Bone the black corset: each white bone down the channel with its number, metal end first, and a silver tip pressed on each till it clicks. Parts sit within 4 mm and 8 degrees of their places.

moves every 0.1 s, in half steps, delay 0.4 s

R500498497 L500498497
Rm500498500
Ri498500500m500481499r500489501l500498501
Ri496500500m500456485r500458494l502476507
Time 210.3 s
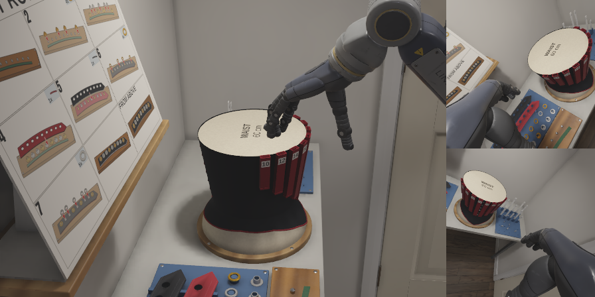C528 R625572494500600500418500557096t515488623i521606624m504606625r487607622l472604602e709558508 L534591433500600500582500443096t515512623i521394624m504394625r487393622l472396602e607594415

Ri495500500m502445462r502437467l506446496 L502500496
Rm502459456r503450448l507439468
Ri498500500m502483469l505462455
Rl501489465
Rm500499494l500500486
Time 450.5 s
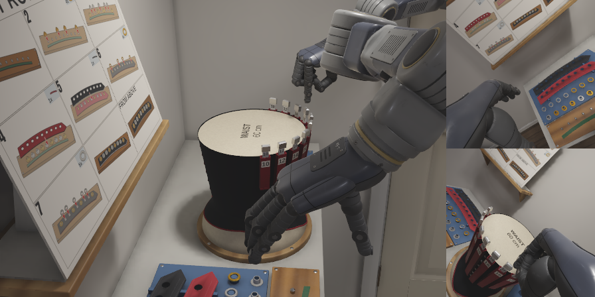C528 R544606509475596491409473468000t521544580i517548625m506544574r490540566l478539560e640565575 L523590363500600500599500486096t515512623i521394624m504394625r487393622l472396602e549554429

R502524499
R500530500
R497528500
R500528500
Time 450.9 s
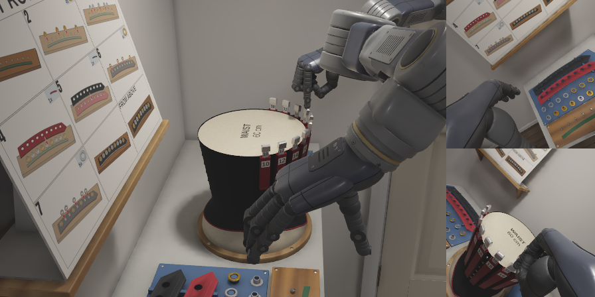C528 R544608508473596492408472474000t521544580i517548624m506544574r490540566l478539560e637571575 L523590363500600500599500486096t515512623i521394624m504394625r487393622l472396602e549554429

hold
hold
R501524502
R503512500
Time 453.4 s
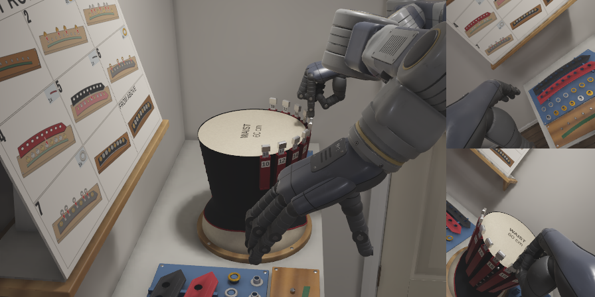C528 R545610499470595500405470501000t521544580i518547624m506544574r490540566l478539560e613579572 L523590363500600500599500486096t515512623i521394624m504394625r487393622l472396602e549554429

R503478466502526499500e381452463
R499496449502540499500e332432418
R493506454500536500500i500499500e364440420
R494512474501520502500e430468446
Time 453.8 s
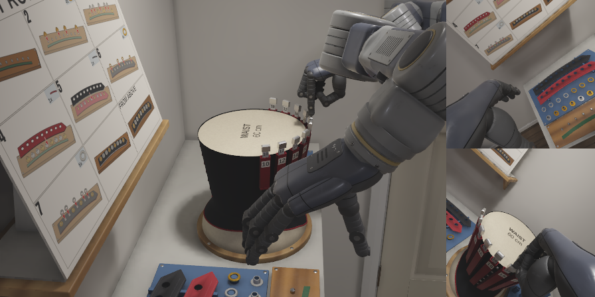C528 R545608499472596500404472502000t521544580i517548625m506544574r490540566l478539560e611578572 L523590363500600500599500486096t515512623i521394624m504394625r487393622l472396602e549554429

R499516493500508500500e477490478
R504518502500502500500e495502497
R503518503e500504500
R500522500
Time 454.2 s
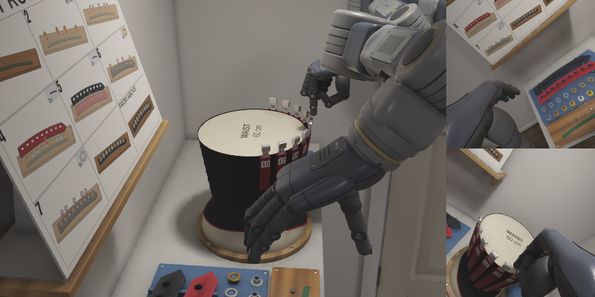C528 R545606491473596506407473524000t521544580i517548625m506544574r490540566l478539560e584566559 L523590363500600500599500486096t515512623i521394624m504394625r487393622l472396602e549554429

R497528500
R498534501
R498532501
hold
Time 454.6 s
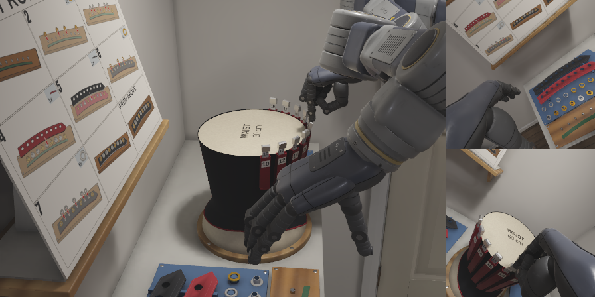C528 R544608490472596507408471527000t521544580i517548624m506544574r490540566l478539560e581565557 L523590363500600500599500486096t515512623i521394624m504394625r487393622l472396602e549553429

hold
Ri500501500
R501526502
R504512502
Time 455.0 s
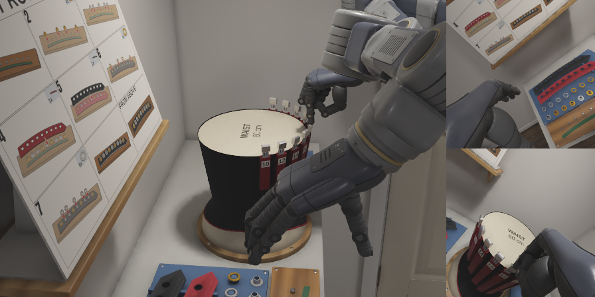C528 R543610490471595508409470527000t521544580i517547624m506544574r490540566l478539560e581566557 L523590363500600500599500486096t515512623i521394624m504394625r487393622l472396602e549553429

R508490501i499504501
R510462525500496490500i499504501
R511436561497488484500i500499500e609474576 Le500498500
R514430592495482481500i500499500e663486591 Le500500500
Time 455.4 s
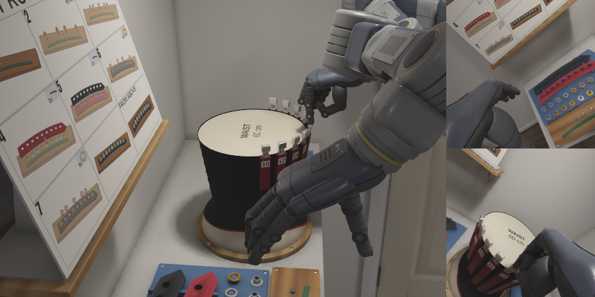C528 R543610490471595508409470527000t521544580i517547624m506544574r490540566l478539560e581566557 L523590363500600500599500486096t515512623i521394624m504394625r487393622l472396602e549554429

R513438611493478479500i500498500
R509444617495478478500i500498500
R503446614498480478500
R503452586499484483500
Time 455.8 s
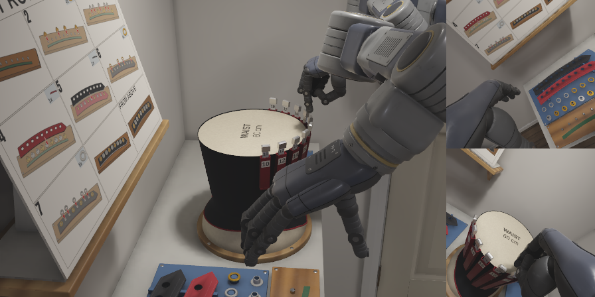C528 R544603496479598506405478524000t521544580i517551625m506544574r490540566l478539560e591563564 L522590363500600500599500486096t515512623i521394624m504394625r487393622l472396602e549553429

R502460550500488487500
R502474522e504484499
R504488505
hold
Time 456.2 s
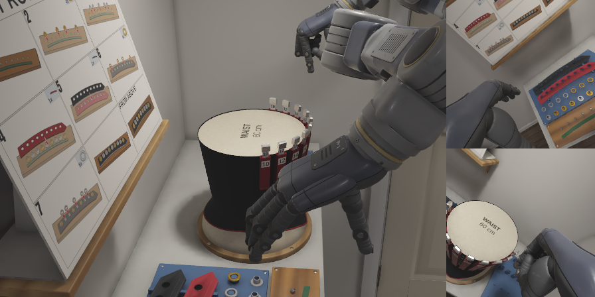C528 R547590521494600500401494510000t521544580i517547624m506544574r490540566l478539560e624566575 L523589363500600500599500486096t515512623i521394624m504394625r487393622l472396602e549553429

R503500497500500500500
hold
Rt500500504i499506502m500500502
Rt498496522i498522505m499502516r500498508l500499502
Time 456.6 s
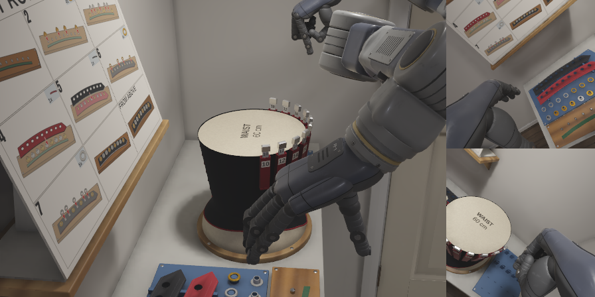C528 R547584528500600500400500504000t521544580i517546624m506544574r490540566l478539560e627564575 L523590363500600500599500486096t515512623i521394624m504394625r487393622l472396602e549554429

Rt496476540i499539504m498514536r499501529l501497518
Rt495453538i503544500m498545546r497530551l498516542
Rt496452521i504538496m499558533r497558546l494551544
Rt498468504i504522496m500547513r499558524l494563523
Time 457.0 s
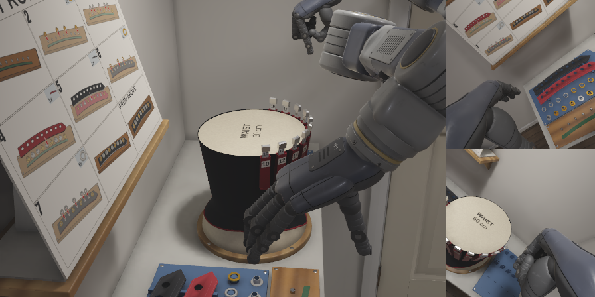C528 R547584528500600500400500504000t521544580i517547624m506544574r490540566l478539560e627564575 L523590363500600500599500486096t515512623i521394624m504394625r487393622l472396602e549554429

Rt499485498i503513497m500520502l496548499
Rt500493498m500508499r500515498l500518495
Rr500509499l501506497
Rm500502499l500502499
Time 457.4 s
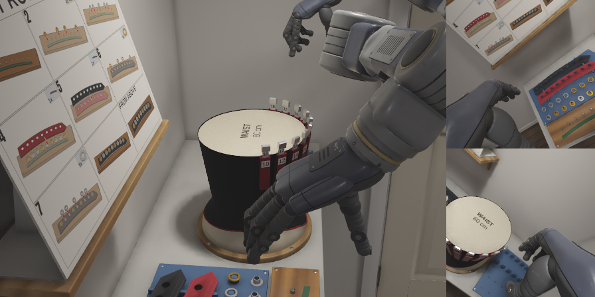C528 R547584527500600500400500504070t516503626i518593628m504583625r488566619l476555604e627564575 L523590363500600500599500486096t515512623i521394624m504394625r487393622l472396602e549554429

Rl499503498
hold
hold
hold
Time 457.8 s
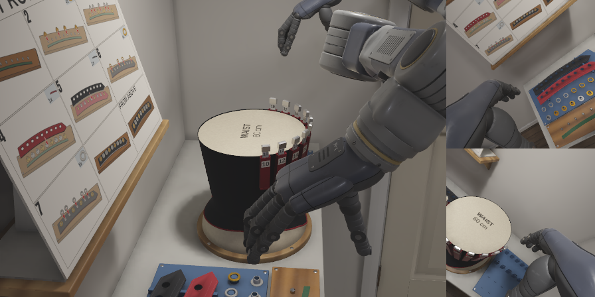C528 R547584527500600500400500504096t515488623i521604625m504606625r488604622l472601604e627564575 L523590363500600500599500486096t515512623i521394624m504394625r487393622l472396602e549554429

hold
hold
hold
hold
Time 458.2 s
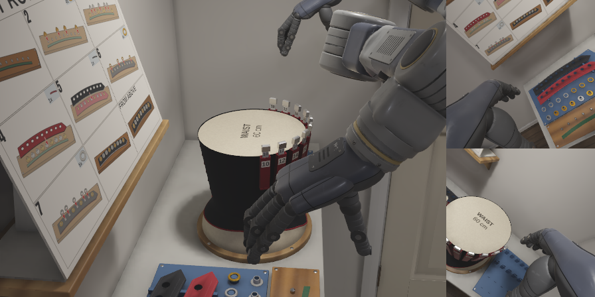C528 R547584527500600500400500504096t516487623i521604625m504606625r488607622l472601604e627564575 L523590363500600500599500486096t515512623i521394624m504394625r487393622l472396602e549554429

hold
hold
hold
hold
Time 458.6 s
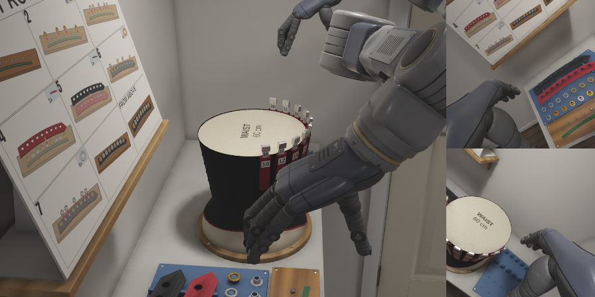C528 R547584527500600500400500504096t516487623i521604625m504606625r488607622l472601604e627564575 L523590363500600500599500486096t515512623i521394624m504394625r487393622l472396602e549554429

done
